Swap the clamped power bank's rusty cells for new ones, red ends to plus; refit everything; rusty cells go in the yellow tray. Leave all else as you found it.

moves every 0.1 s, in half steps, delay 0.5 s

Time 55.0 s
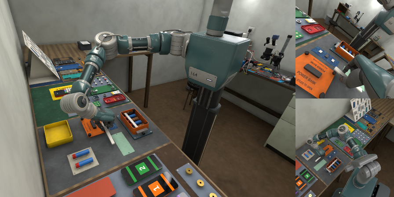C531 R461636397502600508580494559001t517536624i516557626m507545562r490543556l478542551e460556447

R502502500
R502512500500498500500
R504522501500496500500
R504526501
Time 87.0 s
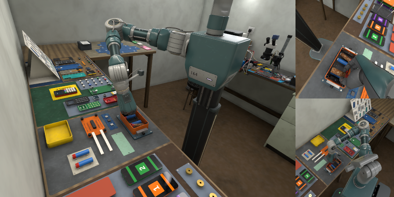C531 R488628427492585552549549428005t515534624i516562626m506545563r490543556l478542551e462547493

hold
hold
hold
R491498494498504500500
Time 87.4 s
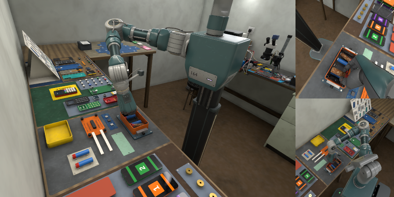C531 R488628427492585552549549428005t516534624i516562626m506545563r490543556l478542551e462547493

R476498488497510497500
R450500478493518496500
R429500469489526495500t501511497i502488496
R414500464485530494500t501507498i501492497
R408498461485532494500t501506499i501494498m500500501r499500501e500500500
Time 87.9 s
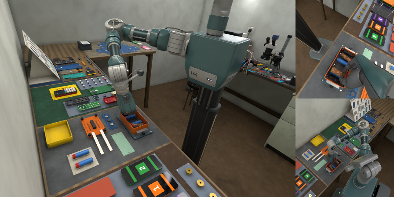C531 R487628427492585552549549428005t516534624i516562626m506545563r490543556l478542551e462547493

R406498460485532494500m500499502r500499501l500499501e496502491
R407498458482534496500r500499502e495502485
R406500460482534498500i501493498l500499501e495508487
R406498462484534500500t500507498m500500501
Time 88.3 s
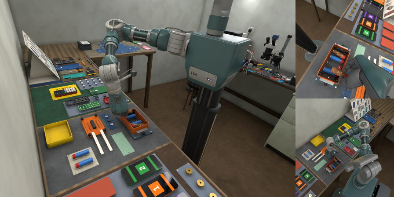C531 R476628421502588547539542418005t516533624i516561625m506545563r490543556l478542551e463548494

R408498463484532500500t501509497i501492498
R408498461484532500500t501510497i501490497m500501499r500501499l501501499
R410500461483534502500t501511497i501489497r500501498
R410498461483534504500t501512496i502487496l500501499
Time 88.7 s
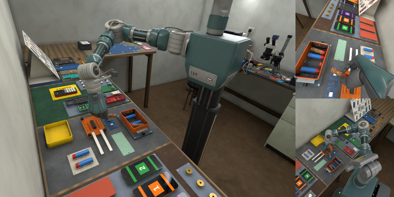C531 R456628413516593534520531407005t516533625i516562625m506544565r490542558l478541552e462548491

R410498463483534504500t501513496i502486496m500500499
R412500464485532505500
R418506465485530505500
R429514468487526505500
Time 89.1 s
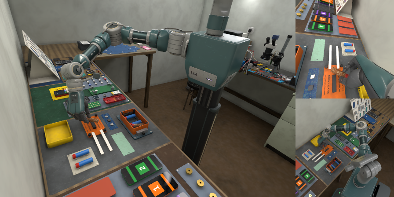C531 R437628404523596519498520402005t516534624i515562625m506545564r490543558l479541552e460551486

R457524480491518504500
R482526490
R498518500
R504504501500502502500t501509497i502490497
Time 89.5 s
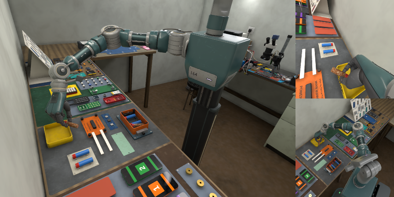C531 R418628396523597502475508404004t516534624i515562626m507545563r490543556l478542551e459555479

Rt500506498i501494498
R504498501500500502500m500500501r500500501l501499501
Rm500500502r500499501
Rr500499502l501499501
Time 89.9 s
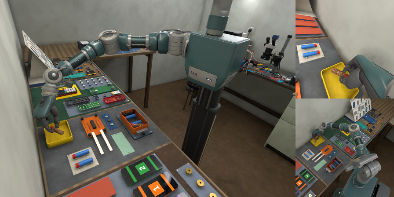C531 R409633392522597494464502407004t516534624i515562626m507545563r490543556l478542551e459559474

hold
hold
R506496499
hold
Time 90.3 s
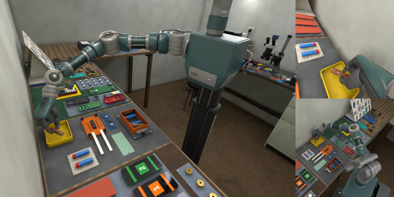C531 R409634392521598494464502407005t515533624i515562625m507545564r490543557l478541552e459559475

R504496501
hold
hold
hold
R502506498
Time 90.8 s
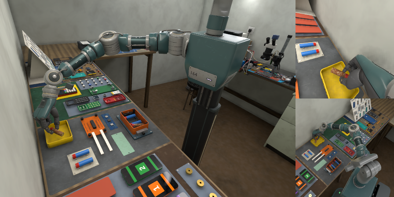C531 R409634392521598494464502407005t515533624i515562625m507545565r490542558l479541552e459559475

R500514498
R502526498
R502530498
R504528499
R504520499t501505499i501495499m500500501l500500501
Rt500502500i500498500l500500501
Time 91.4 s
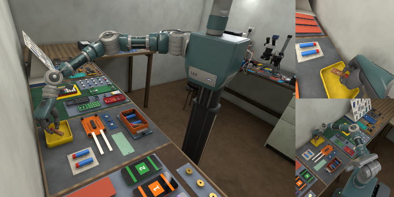C531 R409636392521598494464502407005t515533624i515562625m507545565r490542558l479541552e459559474

Rt500499500i500501500m500500499l500500499
Rt500499500i500501500m500500499l500500499
Rt500498500i500502500
Rt500498500i500502500
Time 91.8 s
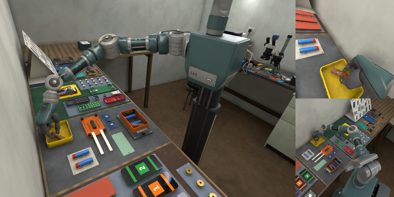C531 R409641392521598494464502407005t515533624i516562625m507545565r490542559l479541553e459563472

Rt500497500i500503500
Rt500497500i500501500m500501503r500499503l501499503
Rm500501504r500499505l500499504
Rm500499506l500499502
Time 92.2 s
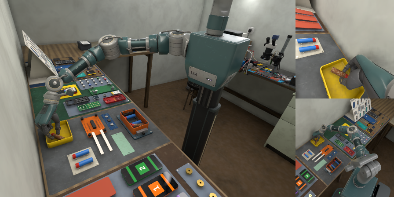C531 R409641392521598494464502407008t515531625i516564626m507545565r490542559l478540552e459563472

R504486501m500499504r500499503l500500502
R504472501r500500502
R504456501m499500502r500500502l500500502
R504446501t500503500i500497500m499499504l500500503
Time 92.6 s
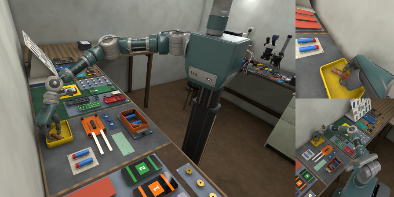C531 R409641392521598494464502407013t515528625i516566626m507545567r490541561l479539555e459563472

R510452500502494500500t500503499i500496499m500499503
R518470502502488500500t500508498i500492498m501500500r500500499l501500500
R530488503500480502500t500501500i500499500m500500501r500500501l501500501
R542496505500472502500t500503499i500497499m499500500r499500500l501500500
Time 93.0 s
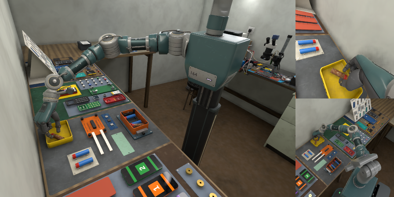C531 R409635392521598494464501407012t515528625i516566626m506544572r490541565l478539557e459560474

R552498508500464502500t501507498i501493498m500500497r500500498l500500498
R554498506500462502500t500498501i500501501m500501500r500499500l500500501
R554498506499462504500t500498501i500502501m500500501r500500501l500500501
R554498506501462504500t500503499i500497499m500500501r500500499l500500499
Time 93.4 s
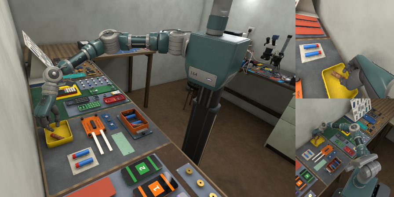C531 R412630392520598496471502404003t515533624i516560625m507543574r490541565l479539559e459557476

R554498508502462502500t500499500i500501500m500500501r500500501l500500501e500496500
R554498506500462502500r500500501l500500501
R554498506498462502500i499504501
R555498509500462502500
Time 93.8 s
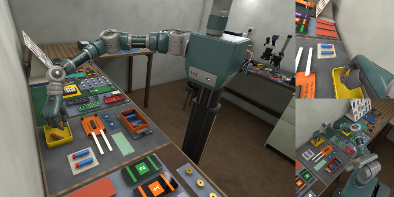C531 R422630393518598500497501400003t515534624i516560625m506544573r490540565l479539559e459558479

R554498508500462502500
R554498506499462504500
R554500506497462503500
R554498508498462502500
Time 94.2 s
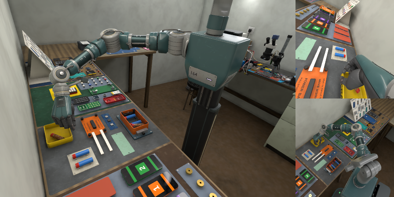C531 R432630395515599505524501403004t515533624i516560625m506544574r490540566l478539560e459557480

R554498508498462502500
R554498508498462502500
R555498509498462502500
R554498508498462502500
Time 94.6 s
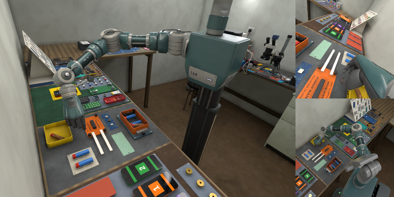C531 R443630396511599508549502413004t515533624i516561625m506544574r490540566l478539560e459557480

R554498508498462502500
R554500508498462502500
R554500508498462502500
R554498508498462500500
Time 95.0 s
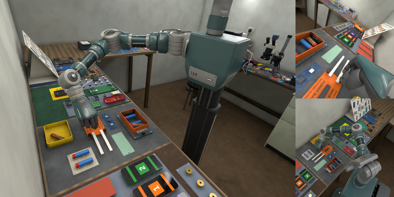C531 R453630398507599509571501429004t515533624i516561625m506544574r490540566l478539560e459557480

R555498509498462500500
R554498506498462502500e497494485
R554500508498464502500
R554498508498464500500
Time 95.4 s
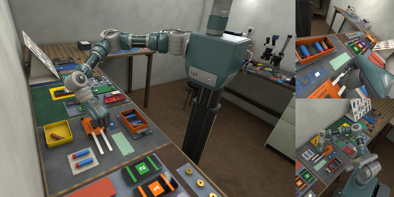C531 R463630400503600508587501451004t515533624i516561625m506544574r490540566l478539560e459558479

R553500510498462500500
R552498508496462499500
R554498508496462499500
R554498508496462499500
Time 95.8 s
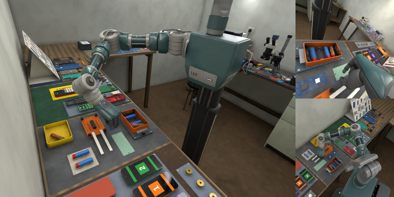C531 R474630401500600507597501476004t515533624i516561625m506544574r490540566l478539560e459557476

R553500510498462500500
R553500510498462498500
R554500508497462497500
R552498508496462499500
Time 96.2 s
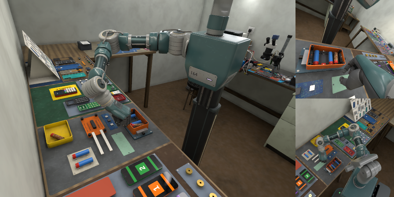C531 R484630403499600504600501503004t515533624i516561625m506544574r490540566l478539560e458557473

R550498507498464500500
R546498506498466500500
R538500505498474498500
R526500504498484498500
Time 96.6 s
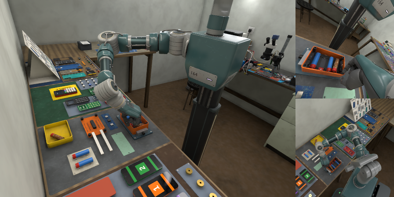C531 R495630405499600502595500530004t515533624i516561625m506544574r490540566l478539560e458558468

R514500503500492500500
hold
R502498500500500500500
hold
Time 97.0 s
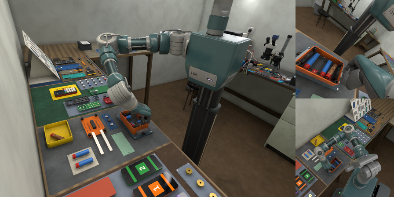C531 R504630406500600500585500553004t515533624i516561625m506544574r490540566l478539560e458559462

hold
hold
hold
hold
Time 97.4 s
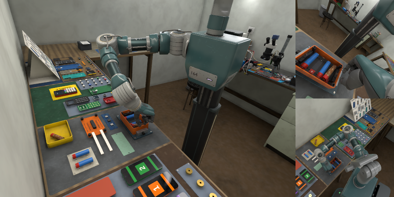C531 R505630406500600500584500555004t515533624i516561625m506544574r490540566l478539560e458559461

hold
R502502498
hold
R502500500
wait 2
R496500509
R489502522t500498500i500502500
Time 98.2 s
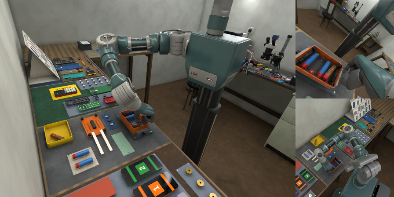C531 R505630406500600500584500554004t515533624i516561625m506544574r490540566l478539560e458560461

R476506542500500502500e498486547
R467510554497500503500e500486562
R469510548497500505500
R478514534496500507500
R490518516
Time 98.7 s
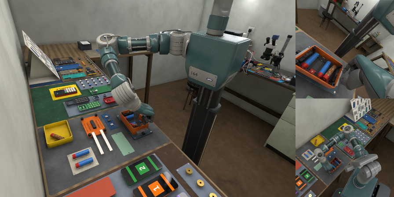C531 R504631407500600500584500555004t515533624i516561625m506544574r490540566l478539560e458559463

R497520505
R502514498
R505506495
R508502494
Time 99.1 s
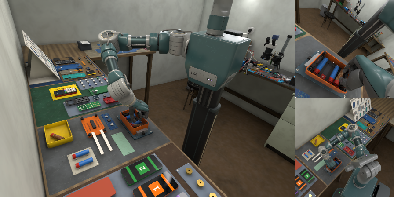C531 R497633418497600497584504554007t515531624i516562625m506544574r490540566l478539560e459557474

R508500494
R508500492t498500501
R506500491
R506500493
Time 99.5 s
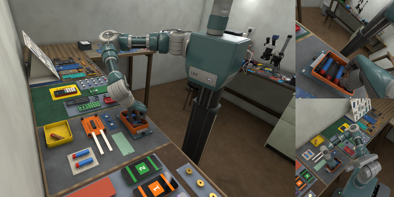C531 R496636418496600497584505554007t515531624i516562625m506544574r490540566l478539560e459559474

R505496495
R505488497
R505480497
R505484487
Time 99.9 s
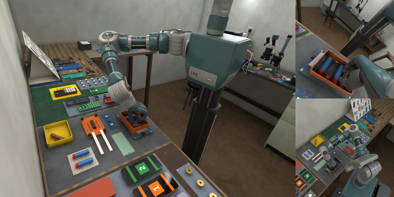C531 R497636417496600497584505554007t515531624i516562625m506544574r490540566l478539560e459559472

R505494479
R506506481
R506512491
R504512499
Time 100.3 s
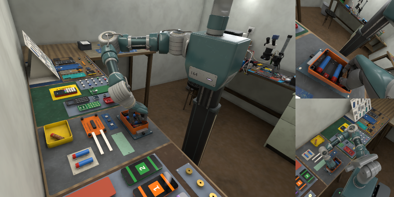C531 R498634415496600497584505554007t515531625i516562625m506544574r490540566l478539560e458558472

R505514503t500501499
R505518503
R505520503
R507524504
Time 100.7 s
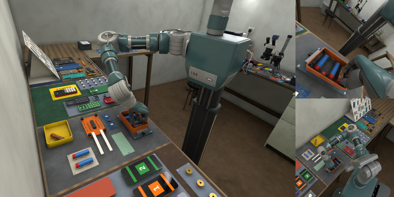C531 R498634412496600497584505554007t515531625i516562625m506544574r490540566l478539560e458559469

R507526506
R507520504
R503514503t500501500
R503514503t500501500
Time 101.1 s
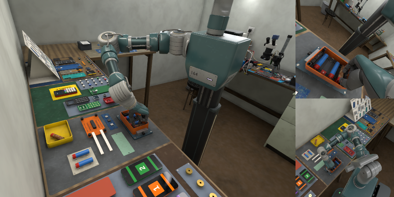C531 R498634412495600496584507554008t515530624i516562625m506544574r490540566l478539560e458559469

Rt501509498i500497499m500500498r500500498l500500498
Rt502516495i502490497m500500497r500500497l501500497
Rt502519494i502487496m500500497r500500497
Rt501513496i501491497m500500497r500500497l501501497
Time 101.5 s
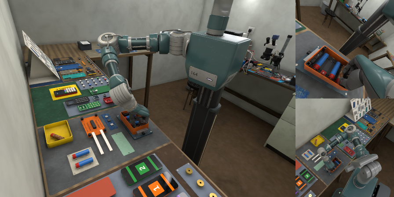C531 R499637413496600497584505554005t515531624i516559624m506544574r490540566l478539560e458560468

Rt499489504i498511504m500500502r500500502l500500502
Rt498487504m500500502r500500502l500500502
R504510501t498486504i498511503m500500502l500499502
R500504498t498486503i498512503m500500502r500500502l500500501
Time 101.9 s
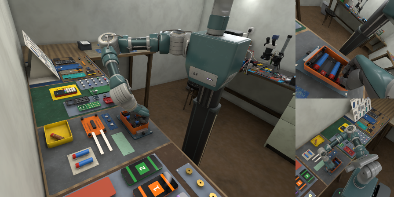C531 R499638412495600497584506554000t516541621i517551622m506544572r490540563l479539557e458560468

R498496498t499486503i498512503l500500501
R498482498t499488502i498511503
R500470498t500501500i499506501
R509468498t500507499i500497500
